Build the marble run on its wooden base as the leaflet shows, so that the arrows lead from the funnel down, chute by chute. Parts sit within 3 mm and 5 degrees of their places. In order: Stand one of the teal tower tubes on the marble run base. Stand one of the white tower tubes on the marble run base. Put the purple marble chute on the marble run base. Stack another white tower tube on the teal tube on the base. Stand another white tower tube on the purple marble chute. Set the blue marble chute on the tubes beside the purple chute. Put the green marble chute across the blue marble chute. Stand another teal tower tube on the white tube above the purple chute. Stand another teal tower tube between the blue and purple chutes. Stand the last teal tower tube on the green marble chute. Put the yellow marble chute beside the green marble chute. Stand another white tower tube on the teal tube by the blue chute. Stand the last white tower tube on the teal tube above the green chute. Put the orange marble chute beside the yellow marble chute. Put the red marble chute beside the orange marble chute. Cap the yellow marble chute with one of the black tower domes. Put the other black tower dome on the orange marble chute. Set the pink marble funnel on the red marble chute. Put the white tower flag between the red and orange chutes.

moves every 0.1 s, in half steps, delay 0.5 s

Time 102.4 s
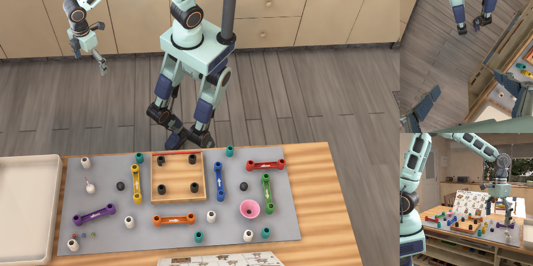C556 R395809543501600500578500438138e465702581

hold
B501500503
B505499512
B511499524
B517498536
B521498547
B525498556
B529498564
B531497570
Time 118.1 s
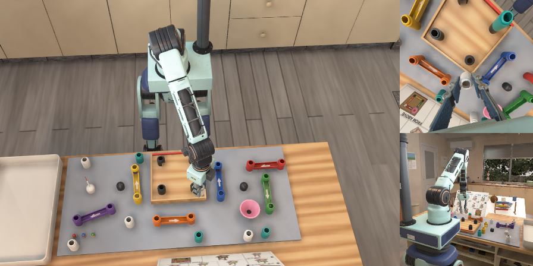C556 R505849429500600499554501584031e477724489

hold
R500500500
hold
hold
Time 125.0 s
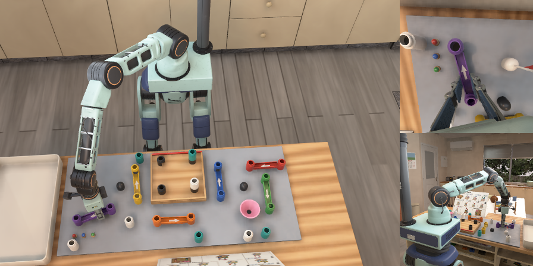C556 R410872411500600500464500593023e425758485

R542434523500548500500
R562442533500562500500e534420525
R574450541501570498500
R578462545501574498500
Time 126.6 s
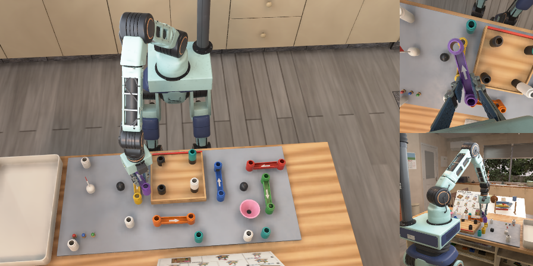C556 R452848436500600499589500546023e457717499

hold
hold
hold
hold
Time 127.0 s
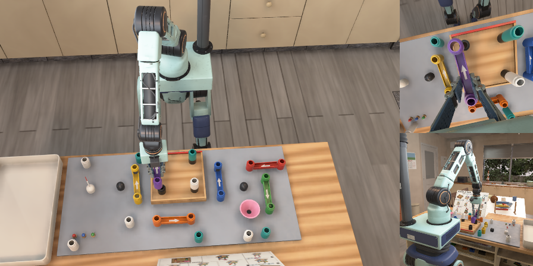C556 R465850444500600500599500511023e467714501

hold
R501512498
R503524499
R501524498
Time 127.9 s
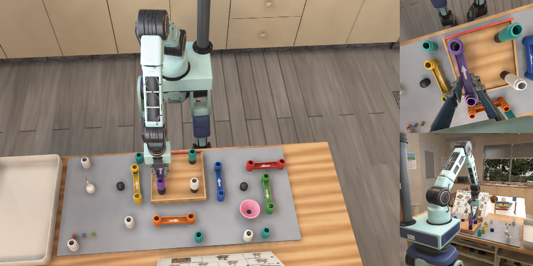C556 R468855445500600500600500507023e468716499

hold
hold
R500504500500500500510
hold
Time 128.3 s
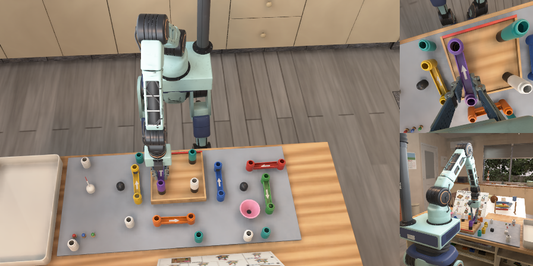C556 R468858445500600501600500507023e468717496

hold
hold
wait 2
R500472500
R499442497500500500520
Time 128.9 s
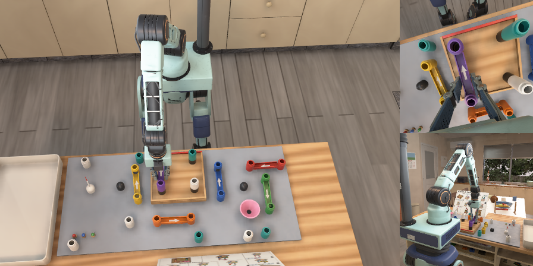C556 R468859445500600501600500507033e468718496

R494420491
R485420479500498500500
R468442450500496500500
R450474425500496500500
R440504414503496499500
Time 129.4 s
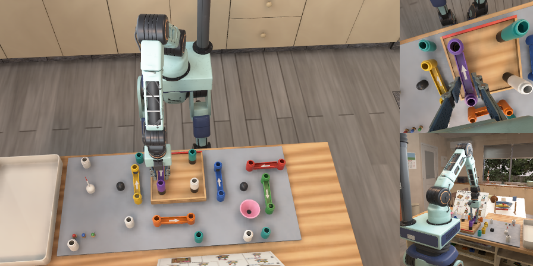C556 R468857445500600501600500507033e468717498

R440520414500494500500
R440532414499494502500
R444538416499494502500
R447544423
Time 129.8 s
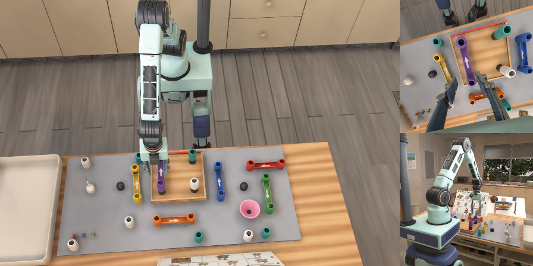C556 R464841440500600500600500509053e467712504

R451548430497496501500
R462546444
R474540458497498501500
R483534473497498501500
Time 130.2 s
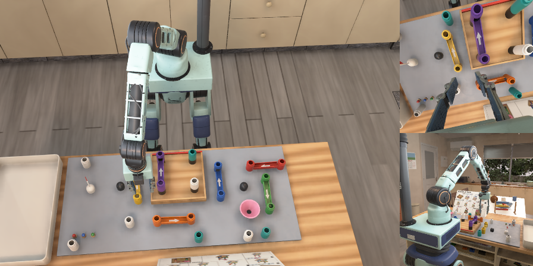C556 R452844421500600501599500513053e460724491

R491530485
R495518492
hold
hold
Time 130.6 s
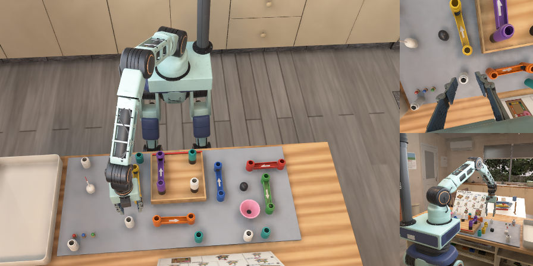C556 R442854406500600502599500516053e455740480

hold
hold
R502526501
R502550501
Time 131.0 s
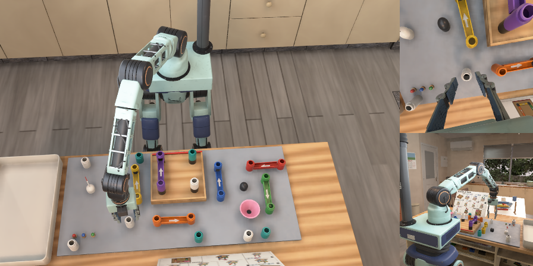C556 R439860402500600501599500517053e453747476

R502556501
R501542498
R500524500
hold
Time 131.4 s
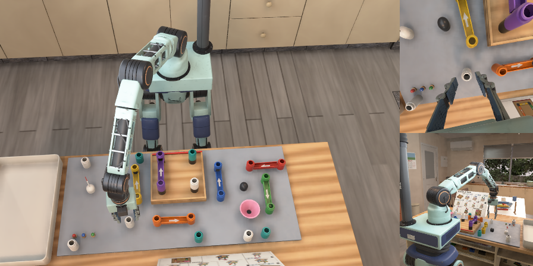C556 R439860402500600500599500517053e453746477

R500500500
hold
hold
R500500500500500500460
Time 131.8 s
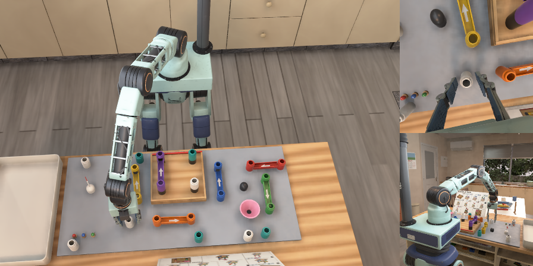C556 R439870402500600501599500517053e453752474

R500500500500500500460
R500500500500500500460
R500500500500500500460
R500500500500500500468
hold
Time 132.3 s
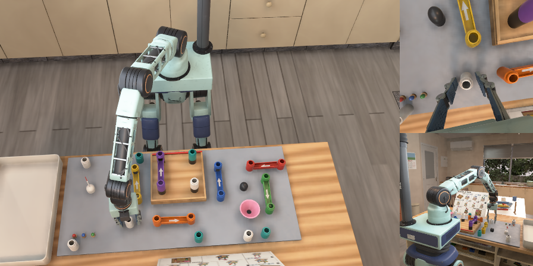C556 R439871402500600500599500517053e453753474

hold
hold
R500484500
R502458501
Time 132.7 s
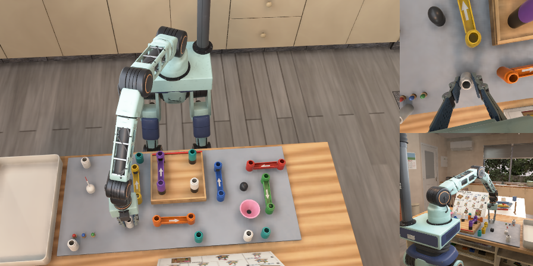C556 R439871402500600500599500517032e453753474

R508434510
R520420521
R535416535
R547422550
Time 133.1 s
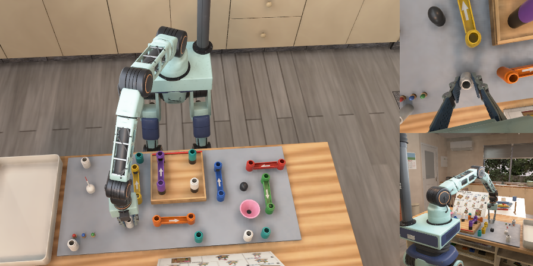C556 R439871402500600500599500517031e453753474

R556436562
R561448568
R566458571
R569466575
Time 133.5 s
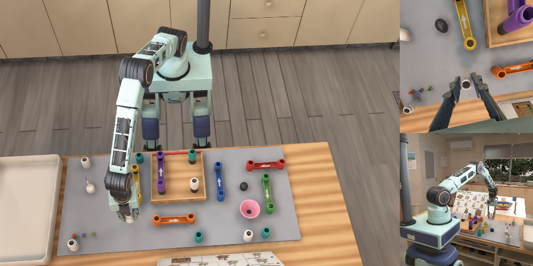C556 R441858404500600500599500517031e454743478

R569474578
R571480579
R571484579
R572488577
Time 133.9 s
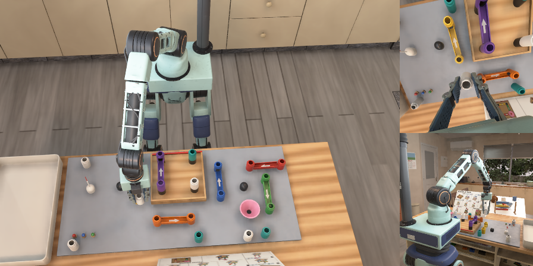C556 R453844417500600499599501517031e461725490

R574494578
R573500580
R569504578
R567508574
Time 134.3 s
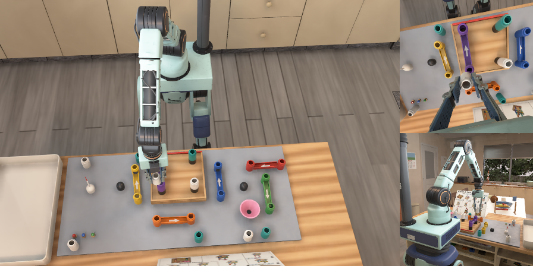C556 R467838434499600499599501517031e468713503

R557512563
R546516552
R534520537
R520522524
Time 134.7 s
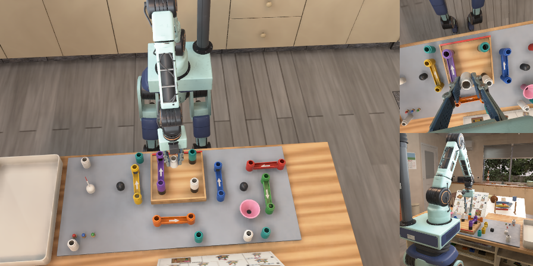C556 R483836451499600500599501516031e475705514

R513518513501500498500
hold
hold
hold
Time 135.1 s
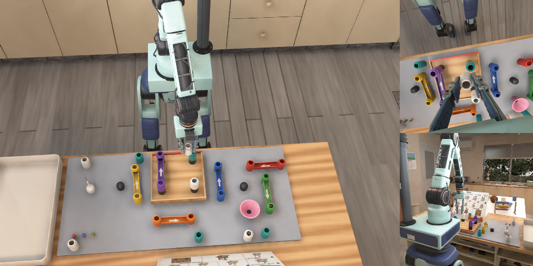C556 R495839466499600500599501516031e480702521

R500500500
hold
hold
R499512502
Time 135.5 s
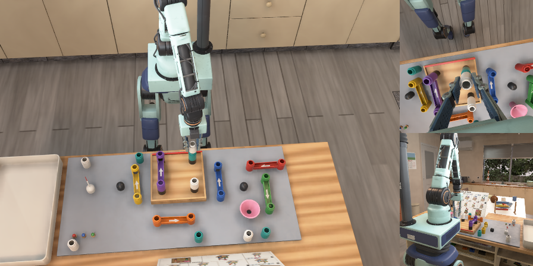C556 R498842469500600500599500517031e481703520

R499522502
R500524500
R501520498
R500516500
R500510500
R500506500
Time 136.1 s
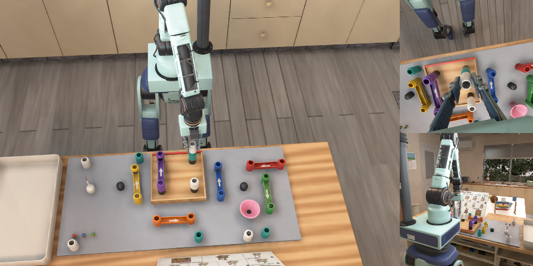C556 R498843469500600500599500516031e481703519

hold
hold
R500506500500500500513
hold
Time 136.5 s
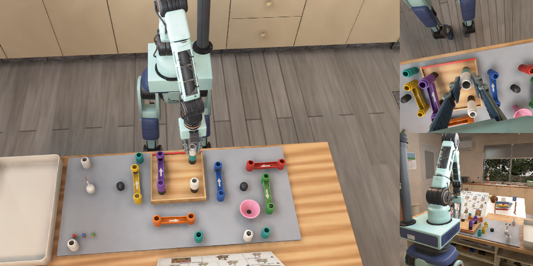C556 R498848469500600501599500516031e482705515

hold
hold
hold
hold
R500470500
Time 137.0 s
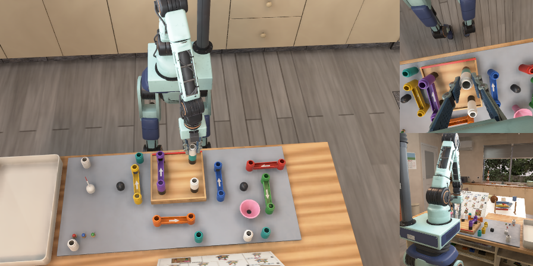C556 R498848469500600500599500516032e482705515

R498438499500500500509
R490414501
R477408500
R444422499
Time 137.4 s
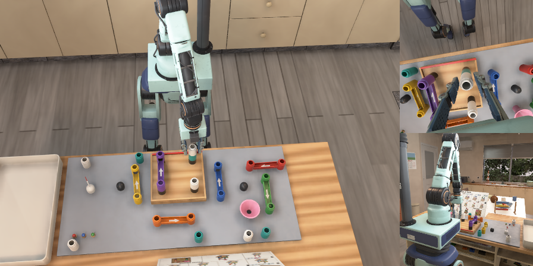C556 R498848469500600500599500516044e482705515

R414446499
R395470499
R391490498
R389506497
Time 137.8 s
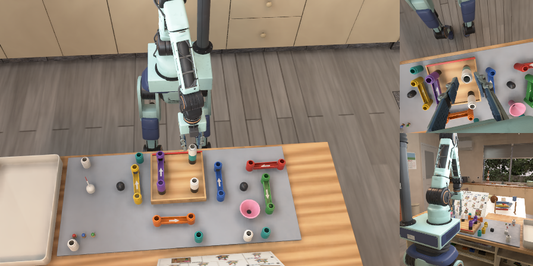C556 R498837469500600500599500516051e480701525

R388516499501500503500
R390522500
R391526498
R391530498
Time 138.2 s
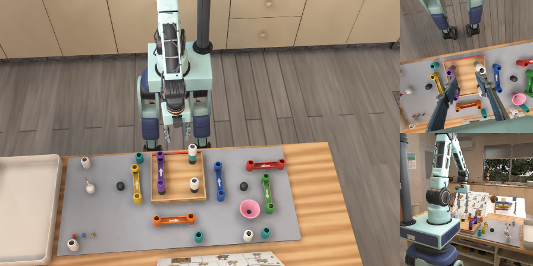C556 R481824469501600500599499516053e476698536

R392534499
R394536501
R394538501e444524461
R398540498
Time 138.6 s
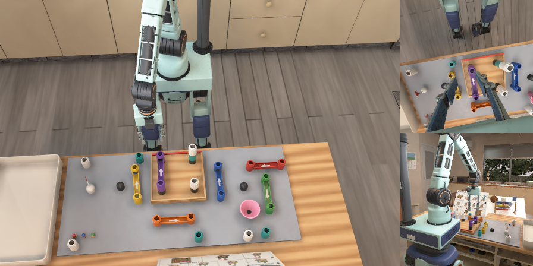C556 R457827468501600500599499517053e471699532

R398544498
R400546499
R400548499
R404550500
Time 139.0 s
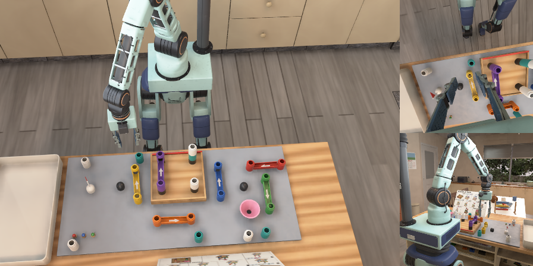C556 R434834468501600501599499517053e462703523

R413550500
R433544499
R447538498
R466532498
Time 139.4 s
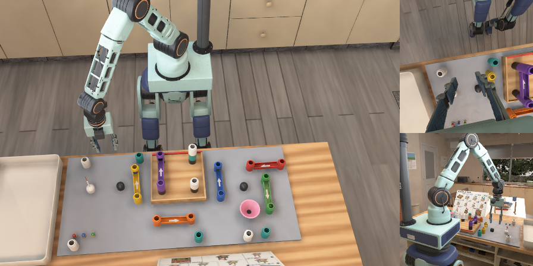C556 R412843467501600501599499517053e448710515

R478526501
R490516501
hold
hold
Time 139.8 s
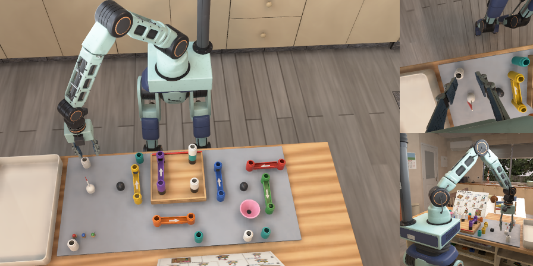C556 R393854467501600500599499516053e435720509

hold
hold
R502524497
R506548494
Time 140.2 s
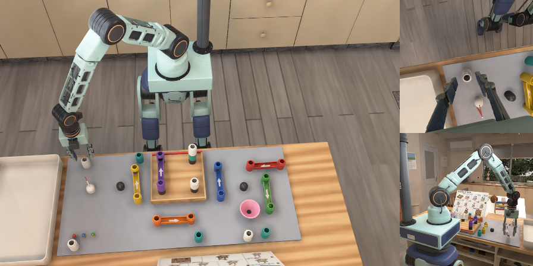C556 R388860467501600500599499517053e430725507

R505554496
R501542498
R500524500
hold
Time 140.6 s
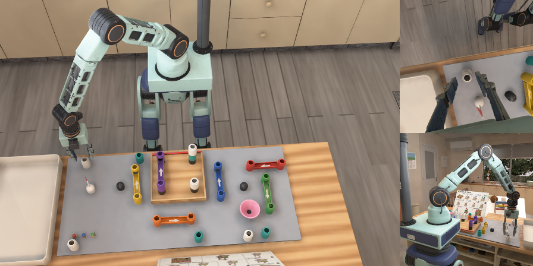C556 R387860467500600500599500516053e430725507

hold
hold
hold
R500500500500500500460
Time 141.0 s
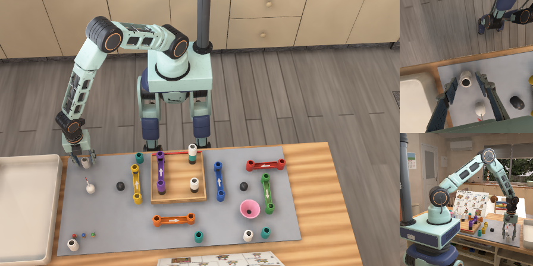C556 R388870466500600500599500517053e427730503

R500500500500500500460
R500500500500500500460
R500500500500500500460
hold
hold
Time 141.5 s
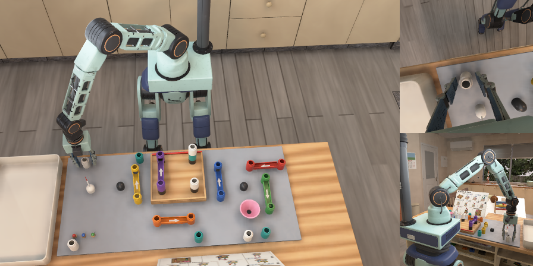C556 R388871466500600500599500516053e427731503

R502496501
R507474500
R519450500
R548440499
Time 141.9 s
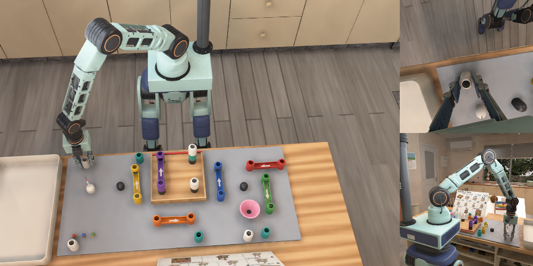C556 R388871466500600500599500516032e427731503

R575444499
R593448498
R600452498
R603456497
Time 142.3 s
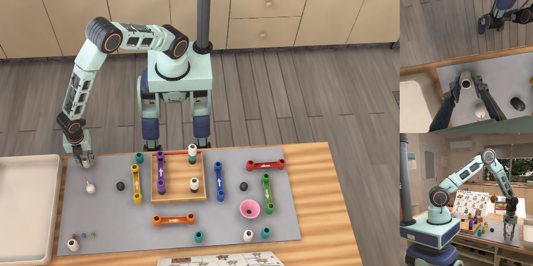C556 R389869466500600500599500516032e428729504

R604460498
R606464499
R606466499
R609470499
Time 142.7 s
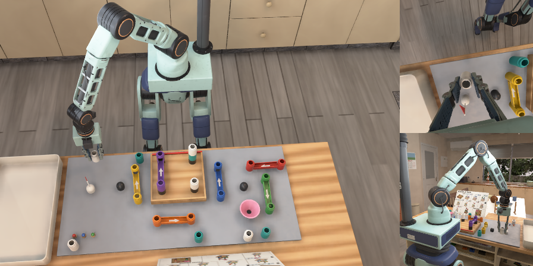C556 R403856466499600499599501516032e440718508

R609472499
R607476498
R600482498
R584490500
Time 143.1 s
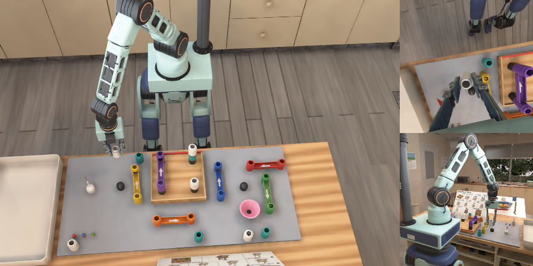C556 R426847466499600500599501516032e455709513

R567500501
R545508499
R529516499
R514512499
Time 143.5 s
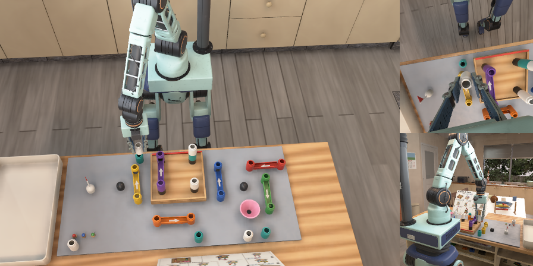C556 R449841466499600500599501516032e467703520

hold
hold
hold
hold
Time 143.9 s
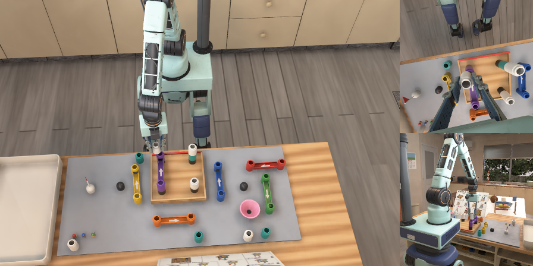C556 R464840467499600500599501516032e472702521

R501510498
R501522498
R501524498
R500518500
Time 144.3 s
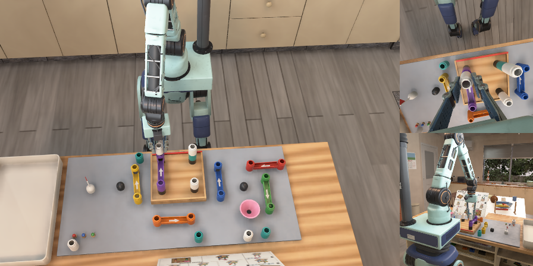C556 R466842467500600500599500516032e472703520

R501514503
R500510500
hold
hold
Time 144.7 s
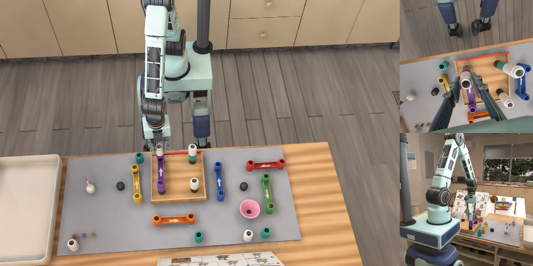C556 R466844466500600500599500516032e472704518

R500504500500500500512
hold
hold
hold
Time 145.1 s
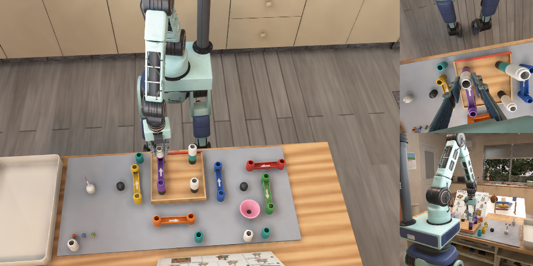C556 R466847466500600500599500516032e472705515

hold
hold
hold
hold
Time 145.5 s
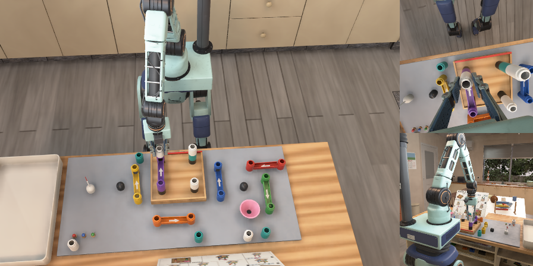C556 R466848466500600500599500516038e472705515

R500470500
R501438498
R512416496497500501500
R530414490496502500500
R559442480496504500500
R589476470497504498500
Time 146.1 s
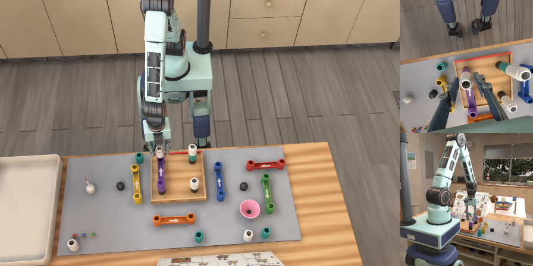C556 R466847467500600501599500516044e472705515

R602510464495504497500
R602528464492504498500
R601540466492504498500
R600548467492506498500
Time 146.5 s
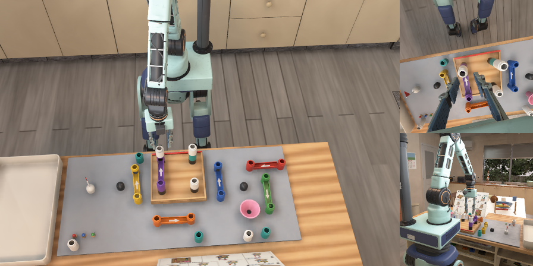C556 R470830465500600497599501515044e474700529

R595556467492506498500
R592560469490504496500
R586562471490504496500
R577562474491504499500
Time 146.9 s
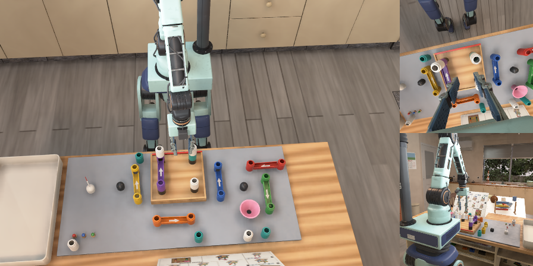C556 R492832458500600493599501512044e479701525

R561556481494502499500
R544548485494502499500
R528540489
R518532494
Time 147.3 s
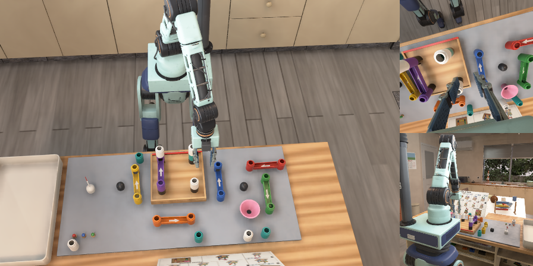C556 R512845451501599488600500509044e489707513

R507518497
R501504498
hold
hold
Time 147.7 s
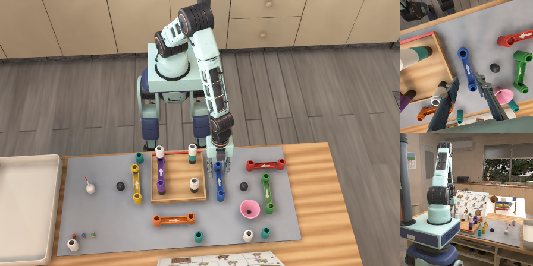C556 R524856447501599484600500506044e501715505

hold
R497528501
R497556501
R500562500
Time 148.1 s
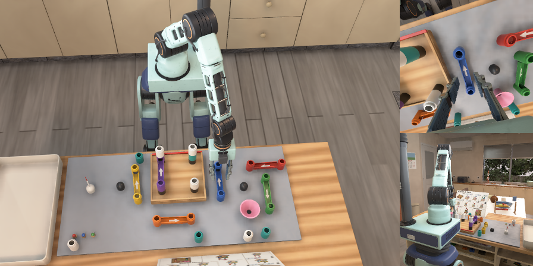C556 R526859447501599483600500506044e504718502

R501548498
R500526500
R499510502
hold
R500500500
